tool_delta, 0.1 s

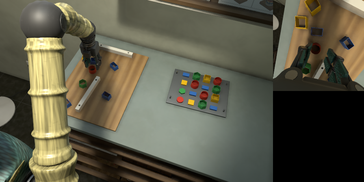R -218 1015 880, 1 100 1, 97 0 -26, 49. Base. Camera 1091, 1 82 57, 100 -1 0

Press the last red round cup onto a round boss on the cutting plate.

R498489503501500500500 B500500500
